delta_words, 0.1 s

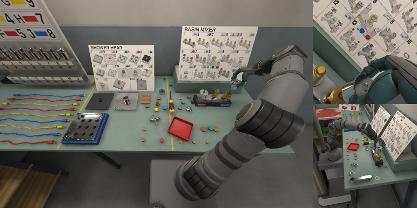R 437 361 458, -2 100 0, 1 0 100, 39, tips 13 12 104, 20 63 105, 6 65 105. Base. Head 0 50. Camera 1331, 0 77 64, 100 0 0

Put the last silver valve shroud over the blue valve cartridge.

R left 4 down 19 away 1 tipright 1 close 15t501514498i499495499m500492498 B500500500
